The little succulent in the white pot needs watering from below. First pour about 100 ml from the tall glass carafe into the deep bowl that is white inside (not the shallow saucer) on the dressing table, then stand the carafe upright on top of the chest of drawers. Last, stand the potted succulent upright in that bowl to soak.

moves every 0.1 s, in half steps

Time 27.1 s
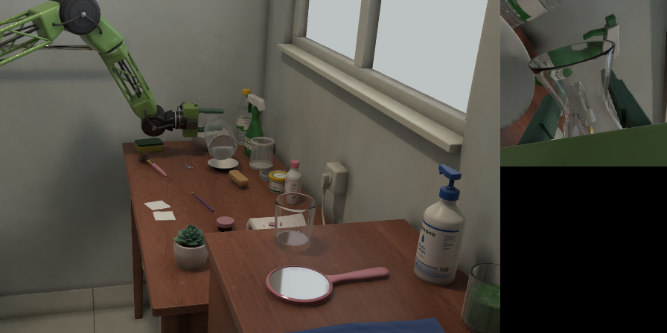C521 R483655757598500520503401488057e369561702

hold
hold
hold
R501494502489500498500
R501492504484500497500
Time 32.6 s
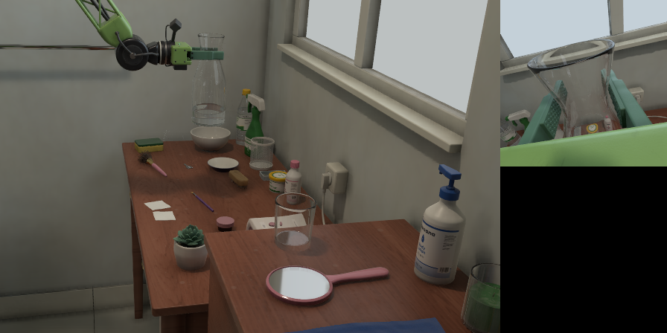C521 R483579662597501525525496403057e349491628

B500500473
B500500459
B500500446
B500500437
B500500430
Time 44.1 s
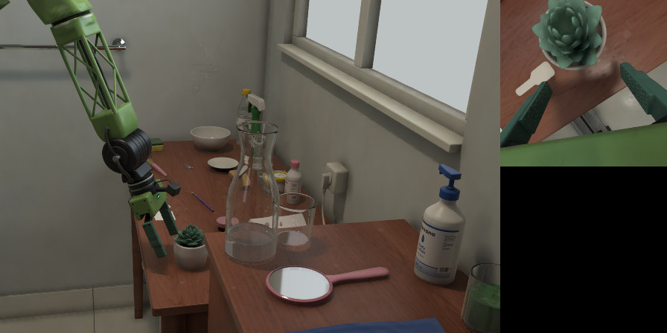C521 R458678566539592495487500401104e379518576

R525502497
R528502496
R534502494
R538504494
R539506496498500501500
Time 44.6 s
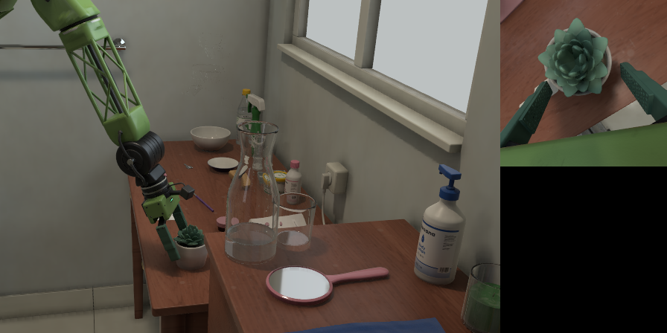C521 R467679564539592495487501401104e382522575

R537504497
R531504497
R520500497
hold
hold
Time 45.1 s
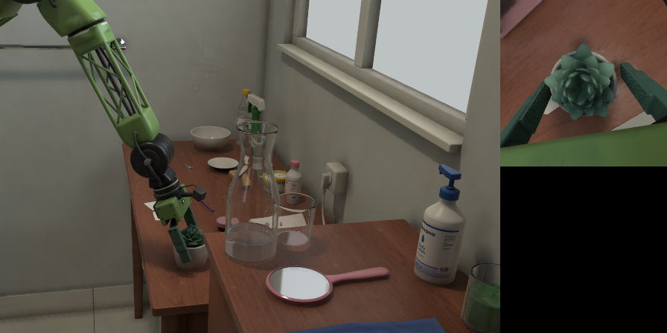C521 R473680564539592495487500401104e385525575

hold
hold
R500500500500500500460
R500500500500500500460
R500502500500500500460
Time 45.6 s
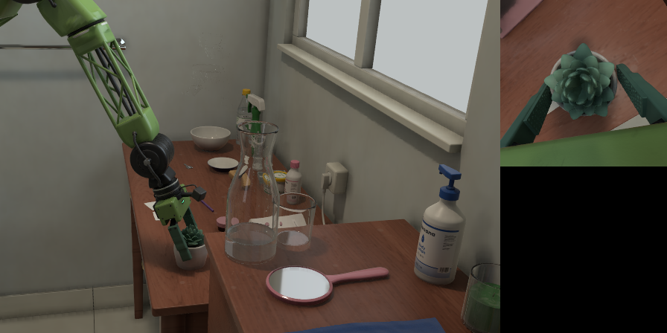C521 R473680564539592495487500401086e385525575

R500502500500500500460
R500500500500500500460
R500500500500500500490
R499496498500500500490
R499486498500500500490
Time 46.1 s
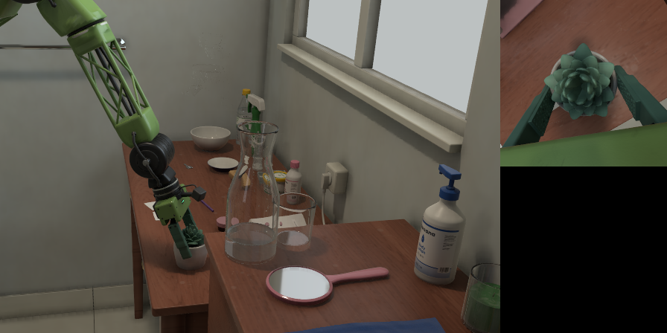C521 R472680564539592495487500401081e384525575

R500464500
R500438500
R500418500
R500412500
R500412500
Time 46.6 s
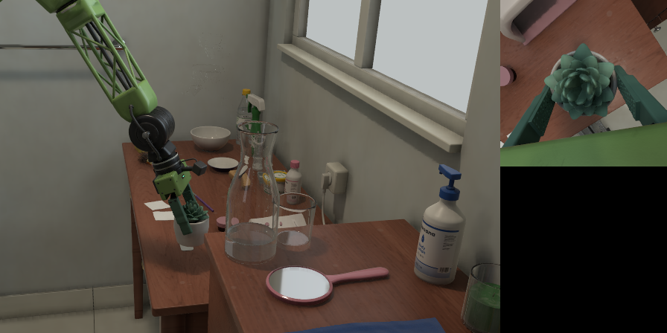C521 R472662564539592495487500401081e377515576

R500416500
R500432500
R502454499
R502476499
hold
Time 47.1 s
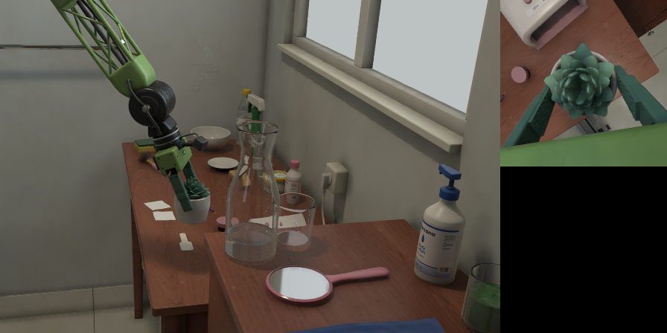C521 R473649564539592495487500401081e369507577

hold
hold
hold
B501500502
B504502510
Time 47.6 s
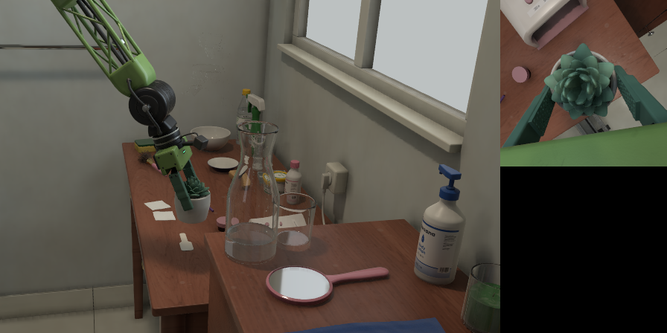C521 R473649565539592495487500401081e369506577

R500498500 B509504521
B514505532
B518507542
B523508552
B527508560
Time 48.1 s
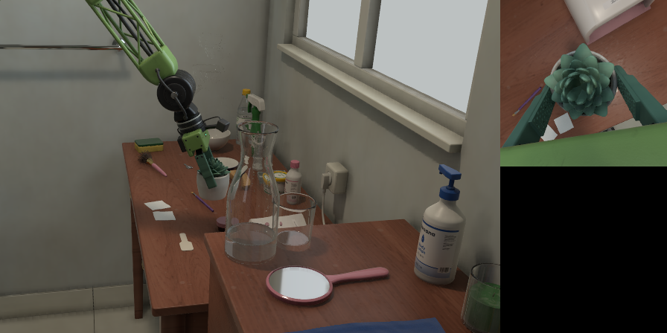C521 R484649603539592501502500400081e379506597

B531509567
B534508572
B537506577
B539505580
B540503581
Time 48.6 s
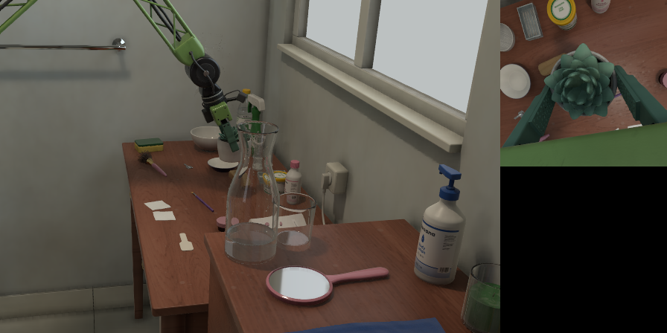C521 R492649676537592511529500404081e392506640

B540499580
B538497578
B536496575
B533494570
B529493563
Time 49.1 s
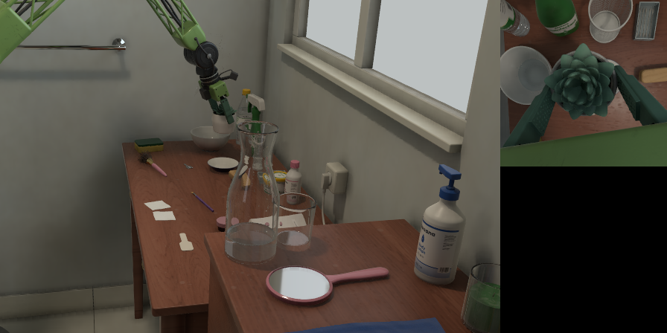C521 R484649736533592520552500415081e395507682

B525493555
B520493547
B515494537
B511496526
B506497515
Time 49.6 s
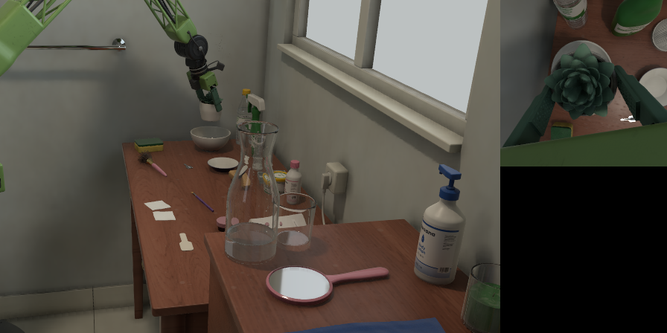C521 R470649772530592525566500425081e392506703

hold
hold
hold
hold
hold
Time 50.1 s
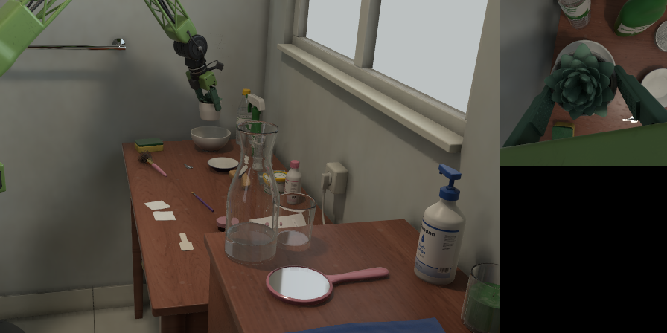C521 R470649772529592526566500425081e392506703

hold
R501510502
R500522504
R501542508
R502554510
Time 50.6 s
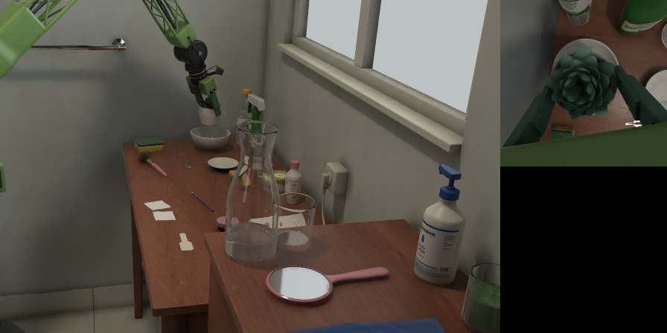C521 R470654773529592526566500425081e394509706

R502564512
R502564510
R500562504
R501562502
R500550500
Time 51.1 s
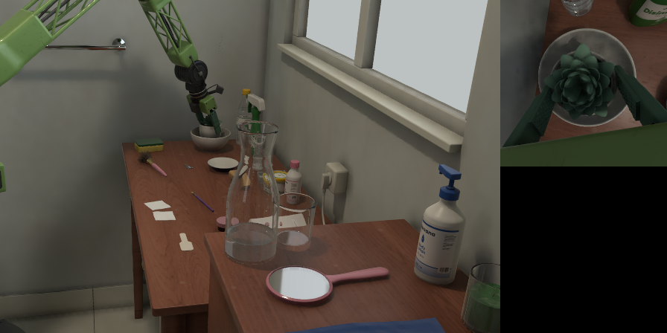C521 R471673775529592526566500425081e400521712

R500536500
R499522498
R500516500
R500506500
hold
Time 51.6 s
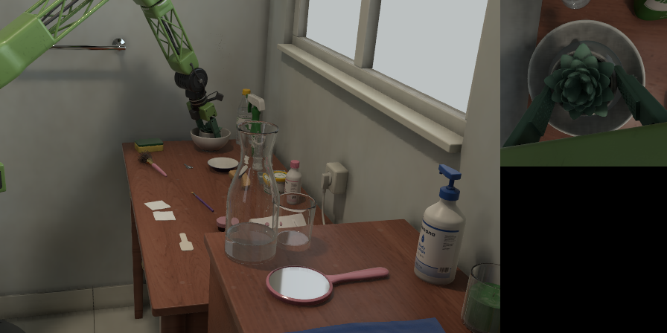C521 R471678775529592526566500425081e402525714

hold
R500500500500500500510
hold
hold
hold
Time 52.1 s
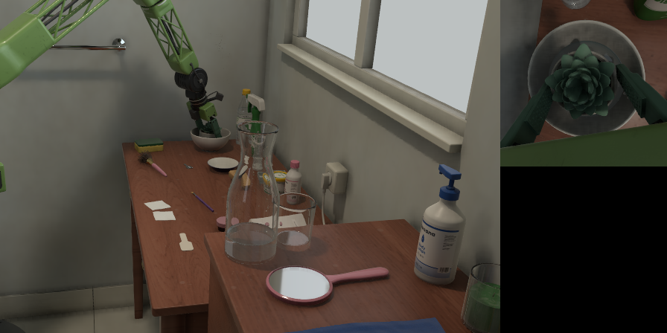C521 R471678775529592526566500425091e402525714

R497498499
R497488499
R497474497
R496452495
R493434492500500500513
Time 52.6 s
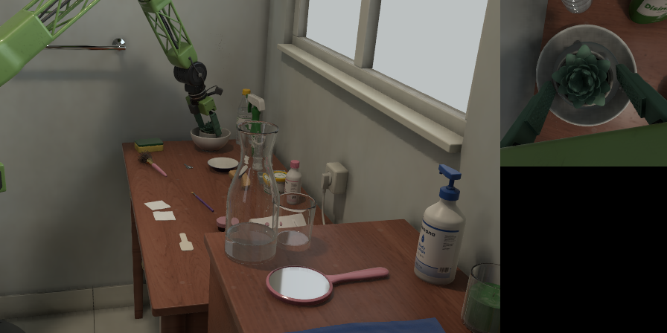C521 R470670775529592526566500425091e400521712

R488422490
R484416487
R478408482
R474404478
R472408476
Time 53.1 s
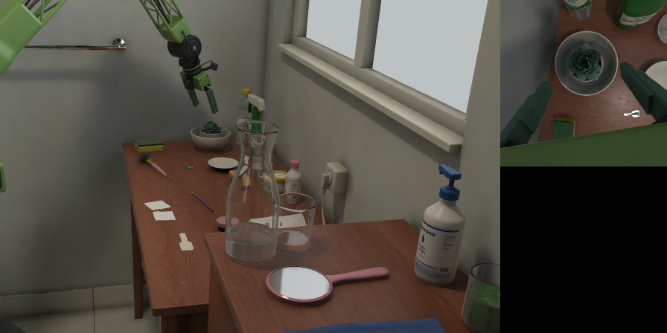C521 R464646770530592526566500425104e390504703

R474420478
R482442485
R490464491
R497486497
R499494498
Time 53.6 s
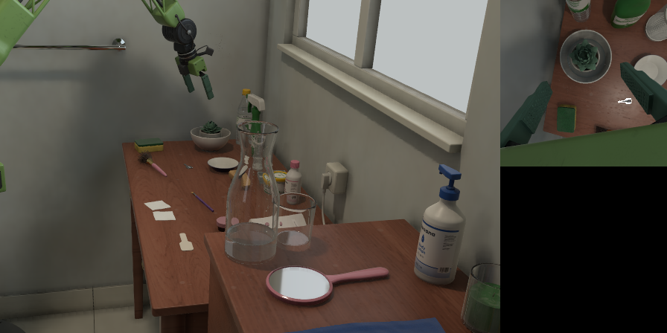C521 R461635767529592526566500425104e382495696

hold
hold
hold
hold
hold
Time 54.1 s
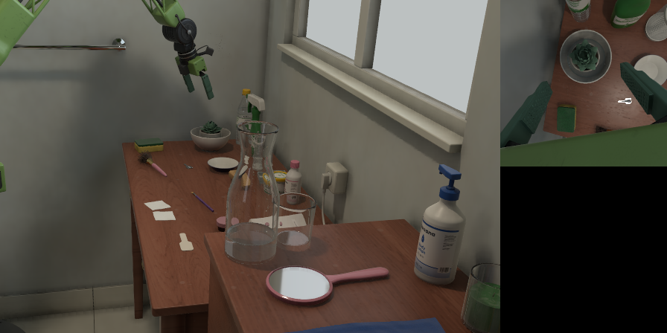C521 R461635767529592526566500425104e382495696

hold
hold
